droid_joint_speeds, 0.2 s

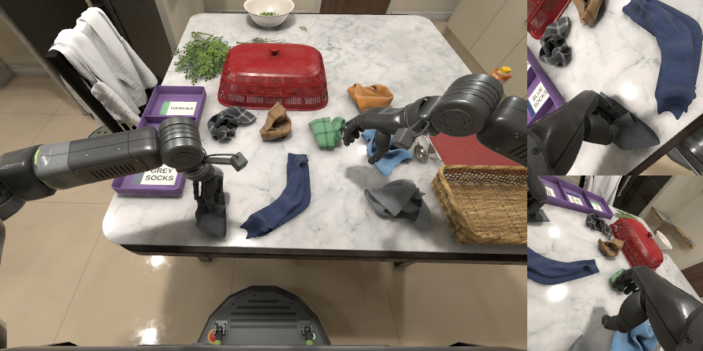R joints 73 67 -71 117 72 -57 16, 464 -232 132, 0 0 -100, 82 57 0, 57, tips 15 11 124, 21 82 125, 4 83 125, -13 83 122, -27 85 109. L joints 73 42 -84 116 66 -86 62, 364 130 34, -50 10 -86, -84 17 51, 1, tips 17 -41 123, 21 -59 126, 4 -56 126, -12 -52 122, -28 -54 110. Torso joints 246. Base. Head 0 52. Camera 107 -1 561, 55 0 -84, 0 -100 0

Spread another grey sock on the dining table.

[0.00, 0.00, 0.00, 0.00, 0.00, 0.00, 0.00, 0.42, 0.000, 0.000, 0.000, 0.000, 0.000, 0.000, 0.000, 0.000, 0.000, 0.000, 0.000, 0.000, 0.000, 0.000, 0.000, -0.06, 0.07, -0.03, 0.16, -0.32, 0.08, 0.19, 0.90, -0.007, 0.077, 0.020, 0.003, -0.042, 0.011, -0.002, -0.034, 0.003, 0.000, -0.018, 0.000, 0.000, -0.020, -0.003, 0.000, 0.000, 0.000, 0.00, 0.00, 0.00]
